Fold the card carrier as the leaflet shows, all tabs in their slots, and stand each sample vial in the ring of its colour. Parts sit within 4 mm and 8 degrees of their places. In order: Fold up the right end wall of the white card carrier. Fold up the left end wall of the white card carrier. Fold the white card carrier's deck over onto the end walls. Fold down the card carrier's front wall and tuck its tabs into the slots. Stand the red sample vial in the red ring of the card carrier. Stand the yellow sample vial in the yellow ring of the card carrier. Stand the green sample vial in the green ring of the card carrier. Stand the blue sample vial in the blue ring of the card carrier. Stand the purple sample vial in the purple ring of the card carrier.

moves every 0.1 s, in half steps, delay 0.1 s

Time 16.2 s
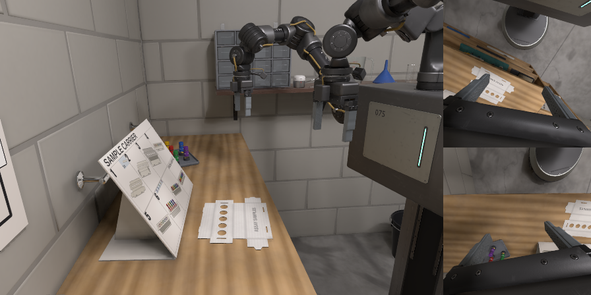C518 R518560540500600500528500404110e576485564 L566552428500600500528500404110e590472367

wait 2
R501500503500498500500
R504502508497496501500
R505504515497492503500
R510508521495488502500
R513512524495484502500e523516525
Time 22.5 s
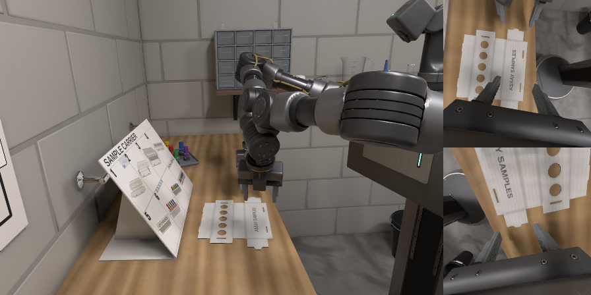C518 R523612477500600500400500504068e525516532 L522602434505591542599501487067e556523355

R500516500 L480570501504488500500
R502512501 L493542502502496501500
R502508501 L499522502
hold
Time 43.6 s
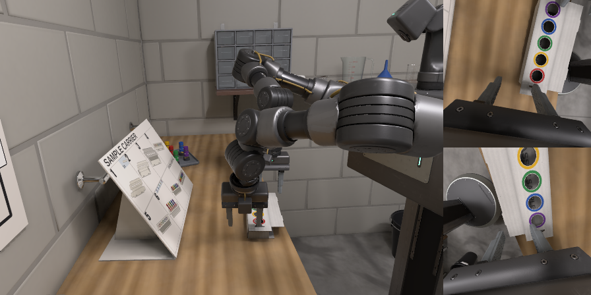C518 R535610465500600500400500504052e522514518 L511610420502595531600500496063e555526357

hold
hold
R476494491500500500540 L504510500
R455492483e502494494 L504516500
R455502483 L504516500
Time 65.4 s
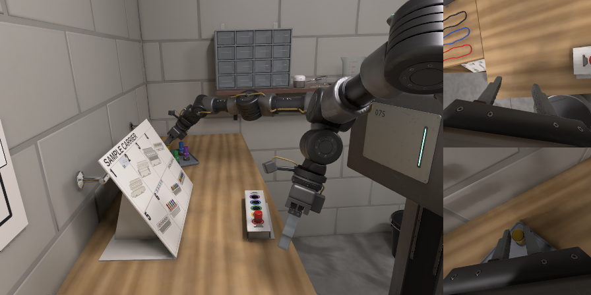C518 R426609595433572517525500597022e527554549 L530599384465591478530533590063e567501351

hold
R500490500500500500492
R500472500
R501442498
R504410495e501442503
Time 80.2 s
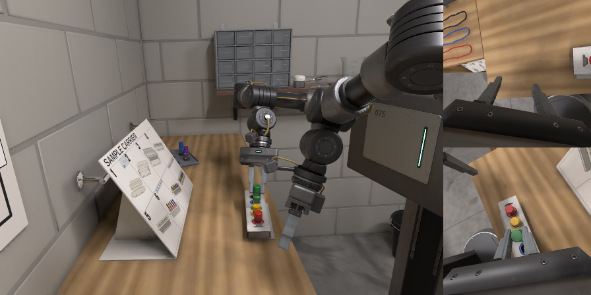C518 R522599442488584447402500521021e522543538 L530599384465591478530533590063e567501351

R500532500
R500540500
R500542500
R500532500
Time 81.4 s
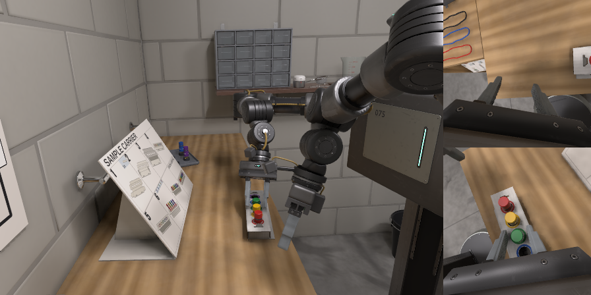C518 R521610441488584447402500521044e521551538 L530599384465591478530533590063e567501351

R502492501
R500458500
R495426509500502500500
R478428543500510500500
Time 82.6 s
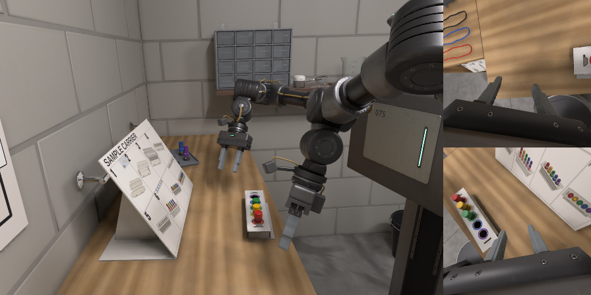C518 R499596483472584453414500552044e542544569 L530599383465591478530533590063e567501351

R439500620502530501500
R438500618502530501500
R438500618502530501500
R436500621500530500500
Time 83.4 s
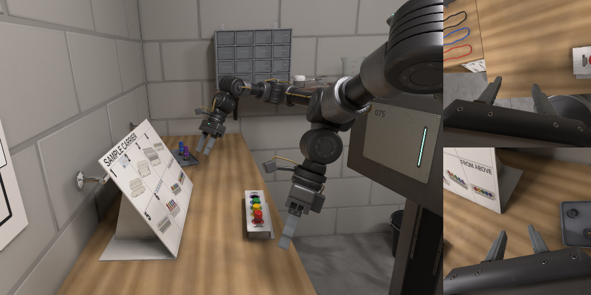C518 R474597532456584468442500581044e558546582 L530599384465591478530533590063e567501351

R437500620502530501500
R436500621502530501500
R437500620502528501500
R437498620501528503500
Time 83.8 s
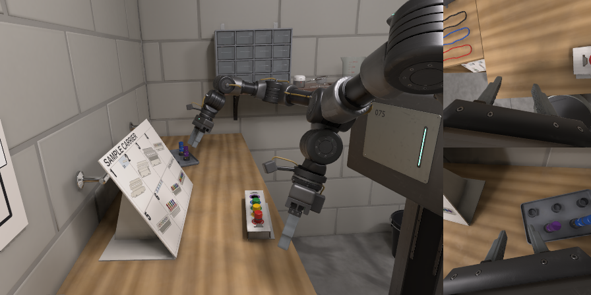C518 R462596556451584478460501591044e556546581 L530599384465591478530533590063e567501351

R440500617501528503500
R447500604502526501500
R454500585502522501500e440476444
R459502572502518501500e431472428
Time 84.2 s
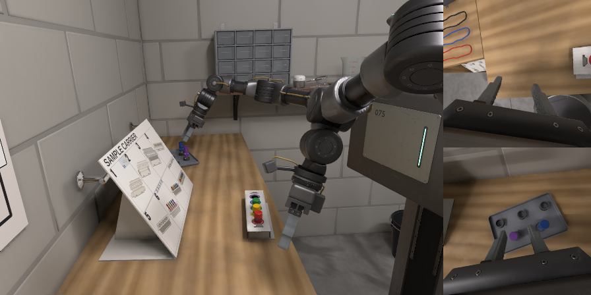C518 R451597579447584486476501597044e547544574 L530599384465591478530533590063e567501351

R465512562502516501500e425482413
R471520549502512501500e429504414
R480514531
R489506513504502501500
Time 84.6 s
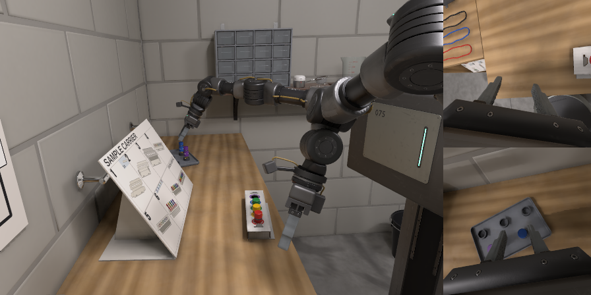C518 R445600591447584491486501599044e533541559 L530599383465591478530533590063e567501351

hold
hold
R499500497
hold
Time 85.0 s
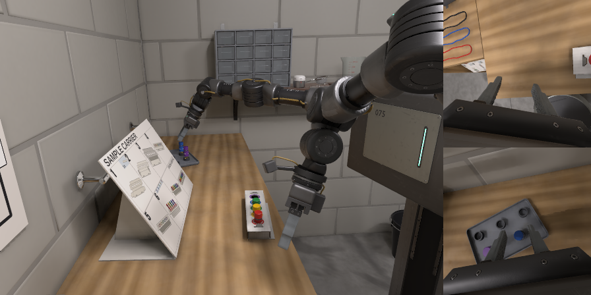C518 R444600592446584493486500599044e532542556 L530599384465591478530533590063e567501351

hold
hold
R498522499
R498542499
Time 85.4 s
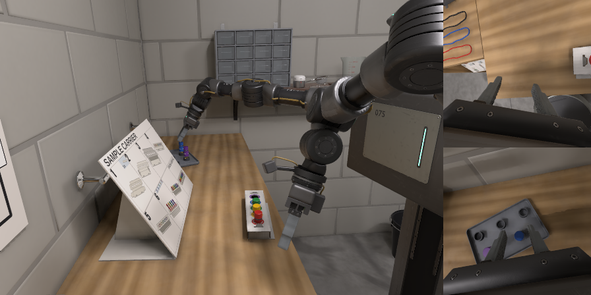C518 R444601591446584493486500599044e532542556 L530599384465591478530533590063e567501351

R498546499
R500532500
R500514500
R502504501
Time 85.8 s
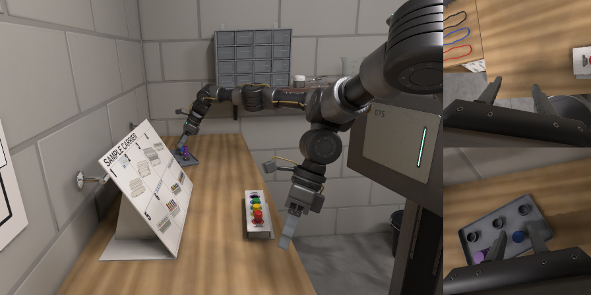C518 R444609591446584493486500599044e532546557 L530599384465591478530533590063e567501351

hold
hold
hold
R500500500500500500472
R501498498
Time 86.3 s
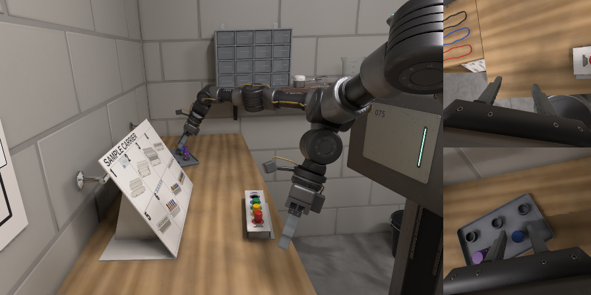C518 R444609591446584493486500599044e532547557 L530599384465591478530533590063e567501351

R501498498
hold
hold
hold
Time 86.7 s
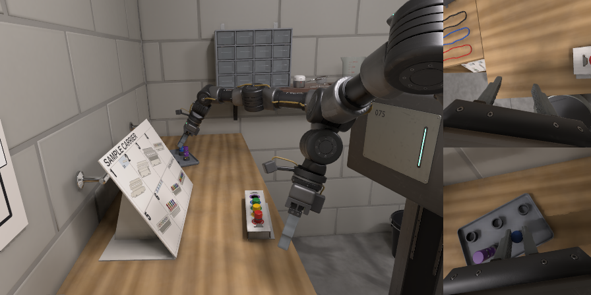C518 R444609591446584493486500599021e532547557 L530599384465591478530533590063e567501351

R500490500
R500474500500500500492
R501444498
R504410495
R511412483498498499500e516442510
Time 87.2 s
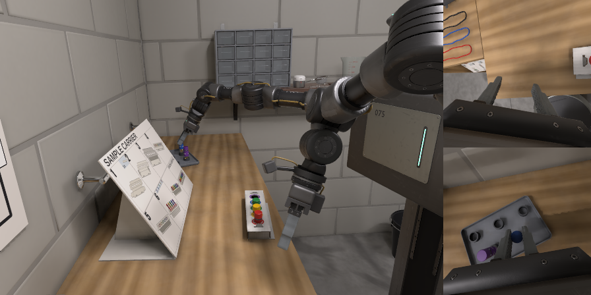C518 R444604591446584493486500599021e532544557 L530599384465591478530533590063e567501351

R520442463498492499500e542462547
R527468450500488500500e562482570
R529472449500486500500e566494571
R537482433500482500500
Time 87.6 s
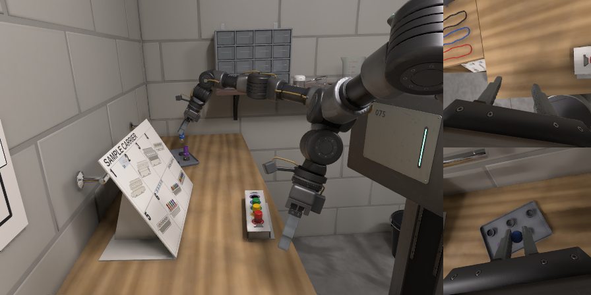C518 R447591585447584490482500598021e539536565 L530599383465591478530533590063e567501351

R549490407500478500500
R558496389500474500500
R564500383498470499500
R565502381498470499500
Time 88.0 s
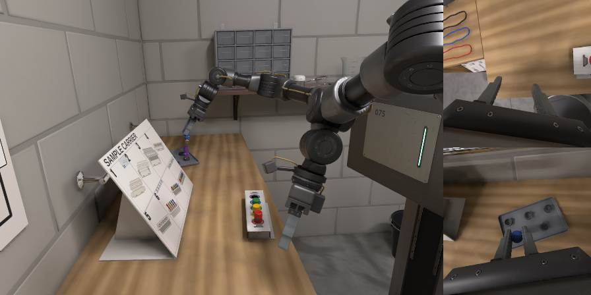C518 R456588569448584484469499595021e552538577 L530599383465591478530533590063e567501351

R566502379498468499500
R566502377499468497500
R566502379497468497500
R566500379497470497500e507496505
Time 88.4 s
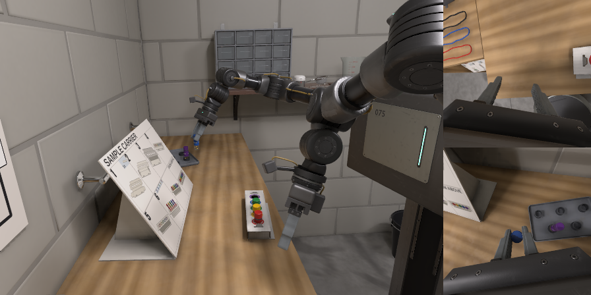C518 R469588545452584474450499586021e558541582 L530599384465591478530533590063e567501351

R566500379498470499500
R566500379498468499500
R568502380499468497500
R568502380499468497500
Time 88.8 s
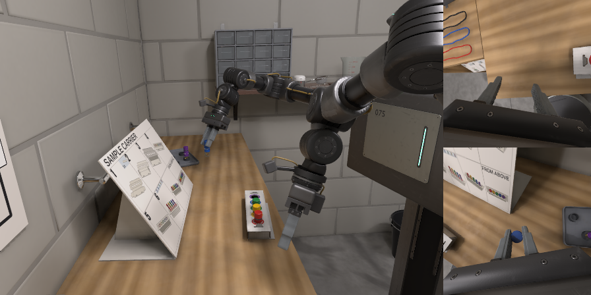C518 R482588521459584464433499574021e558540582 L530599384465591478530533590063e567501351

R566502379499468497500
R566502379498468499500e464484472
R568500378498470499500
R568500380499470497500
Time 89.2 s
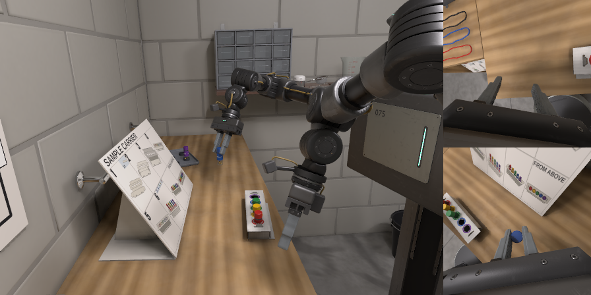C518 R495588498468584456419499558021e552538577 L530599384465591478530533590063e567501351

R568500380499468497500
R567500382499468497500
R568500380498470499500
R565508386498472499500
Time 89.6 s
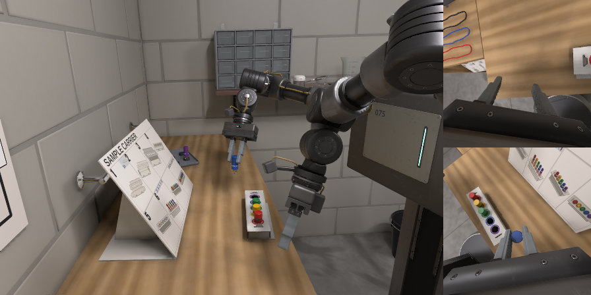C518 R508588474478584451408499540021e541535567 L530599384465591478530533590063e567501351

R563518391498474499500
R550534416501480498500
R529550451500488500500
R511548481
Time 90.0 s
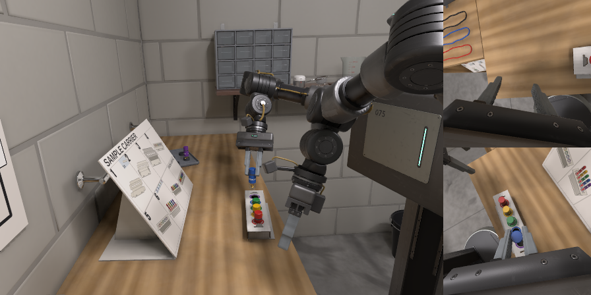C518 R521592453487584448403500524021e529534551 L530599383465591478530533590063e567501351

R503530497498498499500
R500510500
R500502500
hold
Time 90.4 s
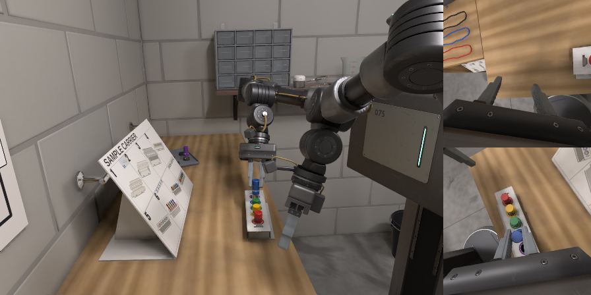C518 R522599451489584447402500521021e527539549 L530599384465591478530533590063e567501351

hold
hold
R499504497
R498512493e496498492
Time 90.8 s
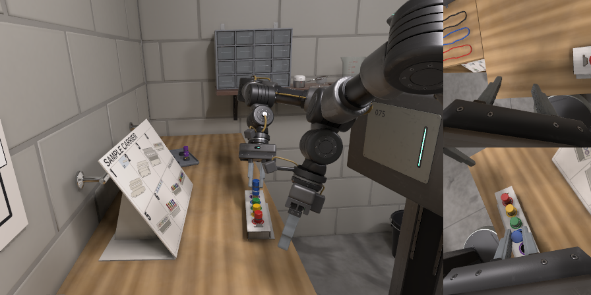C518 R522599451489584447402500521021e527539549 L530599384465591478530533590063e567501351

R500524494e496506494
R499532497e497516497
R499538502e498528499
R499540502
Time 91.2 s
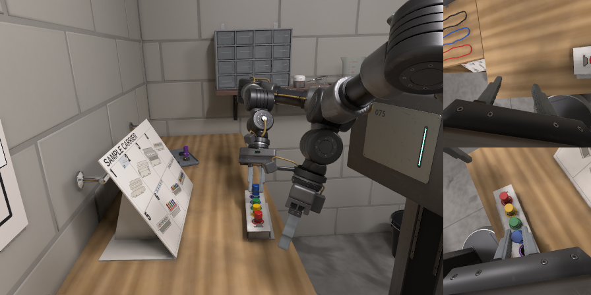C518 R522603450489584447402500521021e526540548 L530599383465591478530533590063e567501351

R500532500
R500520500
R500508500
hold
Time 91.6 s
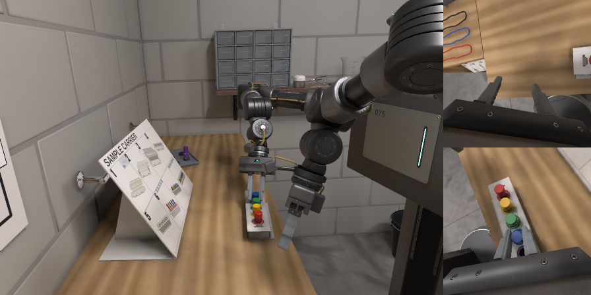C518 R522609450489584447402500521021e526545548 L530599384465591478530533590063e567501351

hold
R502502501502500501523
hold
hold
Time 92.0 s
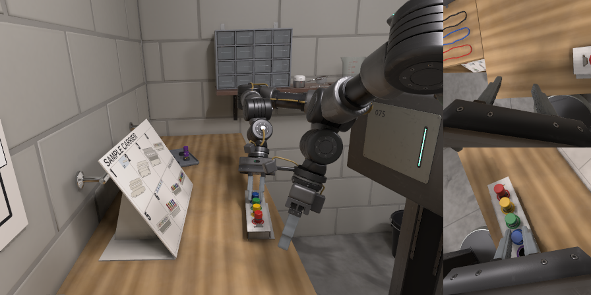C518 R522609450488584447402500521022e526545548 L530599384465591478530533590063e567501351

hold
hold
hold
R500476500
R497438501498502499500
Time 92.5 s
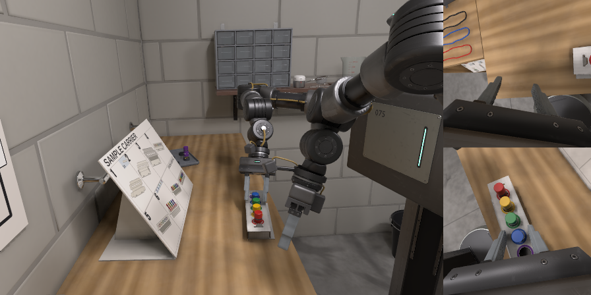C518 R522610450488584447402500521044e526545548 L530599384465591478530533590063e567501351

R485422524500508500500
R464442563500518500500
R445470597500526500500
R435490614500532500500e566502588
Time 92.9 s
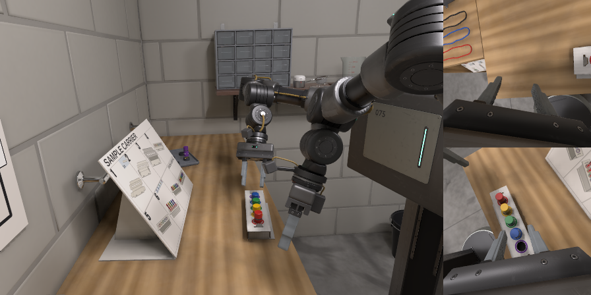C518 R519598455485584448404500527044e530538553 L530599383465591478530533590063e567501351

R431496618500534500500
R433500618500534500500
R434500616500534500500
R433500618502534501500
